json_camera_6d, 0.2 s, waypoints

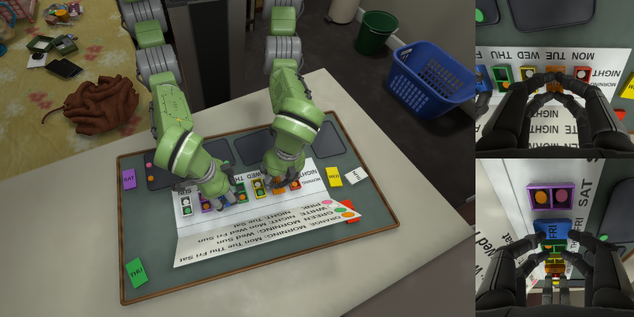R -26 86 656, 31 40 87, -25 -84 47, 32, tips 18 -20 144, 18 28 147, -18 17 144, -18 -17 144. L 106 55 670, -1 49 87, 97 -21 13, 0, tips 18 7 146, 18 -6 146, -18 -8 146, -18 5 146. Base. Camera 666, 0 -49 -87
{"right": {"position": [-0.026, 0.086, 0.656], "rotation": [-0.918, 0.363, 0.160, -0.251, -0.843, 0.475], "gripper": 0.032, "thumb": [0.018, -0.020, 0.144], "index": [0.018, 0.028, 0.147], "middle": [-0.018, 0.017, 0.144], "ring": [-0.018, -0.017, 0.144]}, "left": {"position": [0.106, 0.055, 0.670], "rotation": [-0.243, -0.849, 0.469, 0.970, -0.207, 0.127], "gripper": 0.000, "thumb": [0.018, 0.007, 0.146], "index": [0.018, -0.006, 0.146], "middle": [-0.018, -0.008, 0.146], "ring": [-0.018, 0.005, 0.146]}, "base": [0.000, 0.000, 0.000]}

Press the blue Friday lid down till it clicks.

{"right": {"position": [-0.027, 0.085, 0.653], "rotation": [-0.917, 0.364, 0.162, -0.252, -0.845, 0.472], "gripper": 0.034, "thumb": [0.018, -0.028, 0.146], "index": [0.018, 0.027, 0.146], "middle": [-0.018, 0.027, 0.146], "ring": [-0.018, -0.027, 0.146]}, "left": {"position": [0.107, 0.053, 0.665], "rotation": [-0.251, -0.843, 0.475, 0.968, -0.215, 0.130], "gripper": 0.003, "thumb": [0.018, 0.015, 0.147], "index": [0.018, -0.013, 0.147], "middle": [-0.018, -0.015, 0.147], "ring": [-0.018, 0.012, 0.147]}, "base": [0.000, 0.000, 0.000]}
